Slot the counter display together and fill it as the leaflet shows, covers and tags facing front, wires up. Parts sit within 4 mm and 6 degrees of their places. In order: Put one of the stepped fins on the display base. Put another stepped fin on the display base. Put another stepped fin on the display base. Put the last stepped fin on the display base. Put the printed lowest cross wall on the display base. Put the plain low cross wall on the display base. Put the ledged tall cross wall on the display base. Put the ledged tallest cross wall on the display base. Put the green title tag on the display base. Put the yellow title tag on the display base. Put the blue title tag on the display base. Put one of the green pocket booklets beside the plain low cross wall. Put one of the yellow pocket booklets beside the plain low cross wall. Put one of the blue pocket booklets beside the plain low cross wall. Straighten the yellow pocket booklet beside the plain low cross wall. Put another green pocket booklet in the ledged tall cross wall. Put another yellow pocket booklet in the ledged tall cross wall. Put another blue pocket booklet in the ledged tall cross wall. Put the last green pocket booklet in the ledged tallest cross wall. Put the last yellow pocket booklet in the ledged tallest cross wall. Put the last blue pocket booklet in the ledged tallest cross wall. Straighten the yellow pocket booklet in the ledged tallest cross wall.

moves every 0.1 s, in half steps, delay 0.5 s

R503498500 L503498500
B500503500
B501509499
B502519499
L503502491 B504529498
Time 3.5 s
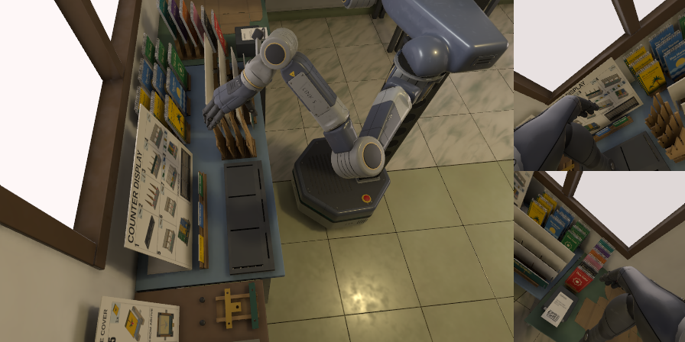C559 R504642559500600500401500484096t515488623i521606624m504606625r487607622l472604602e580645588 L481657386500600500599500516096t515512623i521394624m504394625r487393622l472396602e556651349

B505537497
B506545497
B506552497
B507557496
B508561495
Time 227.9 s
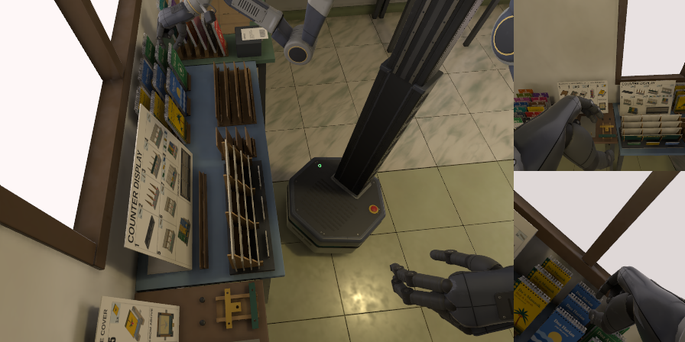C559 R426664466468594493408467478010t515529624i515565625m507543574r490540566l479539560e531660460 L557613280471583548591509540056t515489624i524418625m506417625r490460566l478461560e640619310

R445534561502508504500
R460540536500506503500
R475538515
R489524503
hold
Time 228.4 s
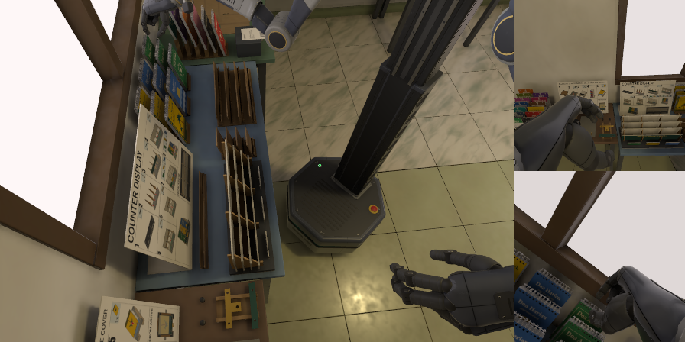C559 R407669488465593494408464487010t515529624i515565625m507543574r490540566l479539560e517653468 L557613280471583548591509540056t515489624i524418625m506417625r490460566l478461560e640619310

hold
hold
R501500499
hold
R499506499
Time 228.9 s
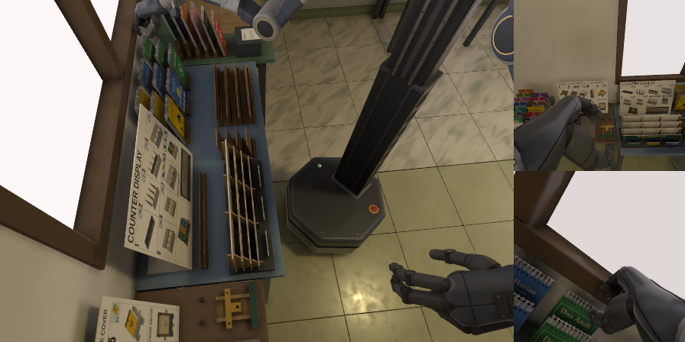C559 R397678498463593496408463491010t515529624i515565625m507543574r490540566l479539560e509648472 L557613280471583548591509540056t515489624i524418625m506417625r490460566l478461560e640619310

R493516493
R489524492
R487530496
R493532499
R501532501
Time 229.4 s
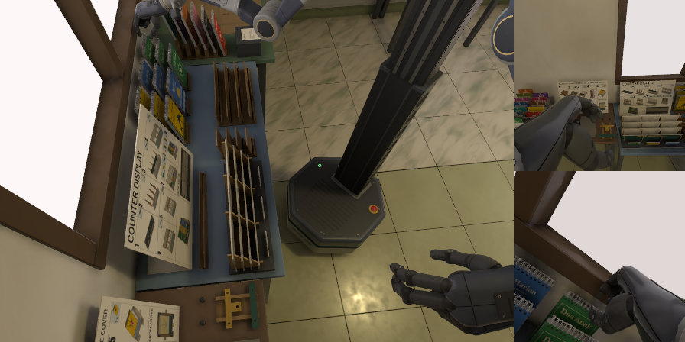C559 R397678497463593497408463491010t515529624i515565625m507543574r490540566l479539560e509648472 L557613280471583548591509540056t515489624i524418625m506417625r490460566l478461560e640619310

R506522503
R504510501
hold
hold
hold
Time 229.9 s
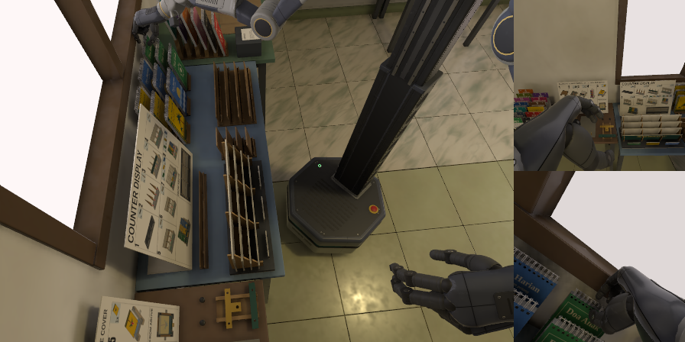C559 R394684496463593497408463491010t515529624i515564625m507543574r490540566l479539560e507647471 L557613280471583548591509540056t515489624i524418625m506417625r490460566l478461560e640619310

hold
hold
R503498500
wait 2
R503498500t500504500i500497500
Rt500505500
Rt500505500i500496500
Rt500505500i500496500
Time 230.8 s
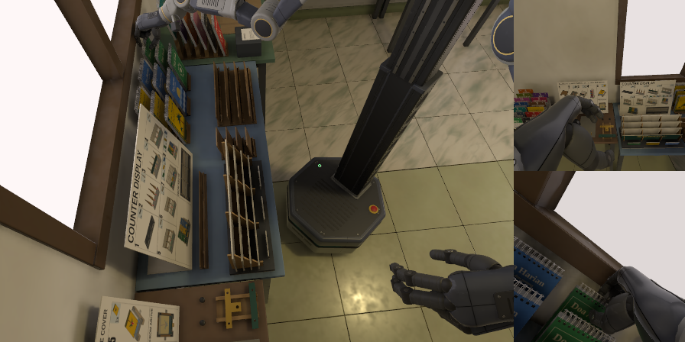C559 R395688496463593497408463491010t515529624i515565625m507543574r490540566l479539560e508647471 L557613280471583548591509540056t515489624i524418625m506417625r490460566l478461560e640619310

Rt500504500i500496500
Rt500503499
Rt501511496i502489496m500500498r500500498l500501498
Rt502518493i503482493m500500497r500500497l501500497
Rt502520492i503481492m500500497r500500497l501501497
Rt502521492m500500497r500500497l501501497
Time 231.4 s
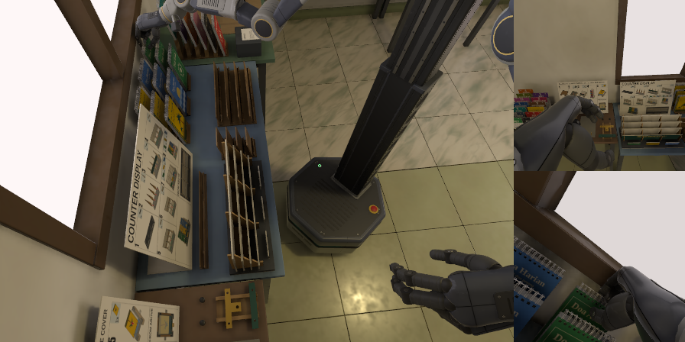C559 R395688496463593497408463491003t515534625i515561625m507543574r490540566l479539560e508647471 L557613280471583548591509540056t515489624i524418625m506417625r490460566l478461560e640619310

Ri503482493m500500497r500500497
Rm500500497r500500497l500500498
Rm500500497r500500497l500500498
R503498500500498500500
R504496501500498489500m500500497r500501498l500501498
